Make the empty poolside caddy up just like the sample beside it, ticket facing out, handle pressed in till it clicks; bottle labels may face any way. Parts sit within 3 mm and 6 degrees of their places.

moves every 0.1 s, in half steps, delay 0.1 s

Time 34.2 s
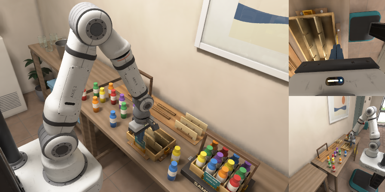C536 R511684416500600500427500432001e471544394

hold
R500514500
R500526500
R500528500
R500518500500500500517
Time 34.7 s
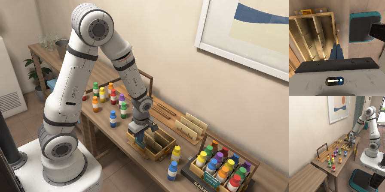C536 R511687416500600500427500432001e475546396

R500508500
hold
R500500500
hold
hold
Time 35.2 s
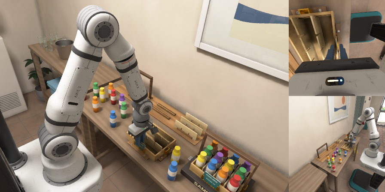C536 R511689416500600500427500432018e476546396

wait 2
R500478500
R504456500500500500503
R527448514
R554458527
R578476542
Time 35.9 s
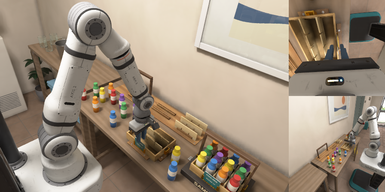C536 R514681418500600500427500432021e471544394

R586490547
R590498549
R591500550
R592498548
R592498548
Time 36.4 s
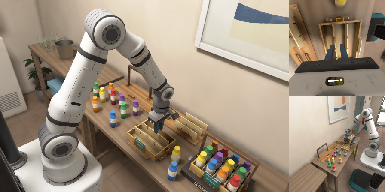C536 R537679430500600500427500432021e485552401

R591498550
R591498550
R588496548
R582498542
R564498534
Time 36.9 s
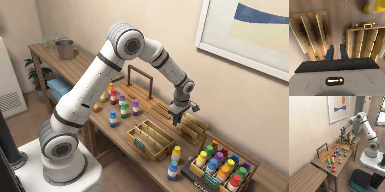C536 R563678444500600500427500432021e498563408

R544498524
R522498513
hold
hold
hold
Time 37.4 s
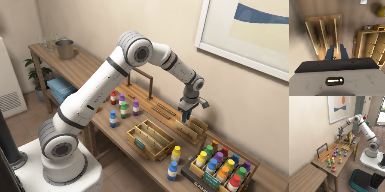C536 R569678447500600500427500432021e501567410

hold
R503518495
R507538492
R508554491
R508554491
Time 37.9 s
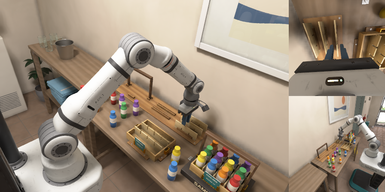C536 R570686446500600500427500432021e504570411

R508548491
R507538492
R505524496
hold
hold
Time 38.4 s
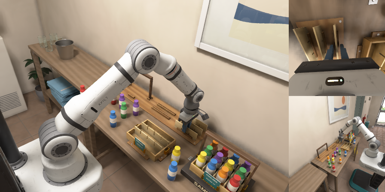C536 R571693445500600500427500432021e508574412

R500498500500500500479
hold
hold
hold
hold
hold
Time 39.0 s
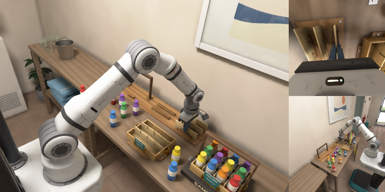C536 R571693445500600500427500432003e508574412

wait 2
R498480499
R498460499
R495442497500504500500
R490436494500512500500
R474444485500530500500
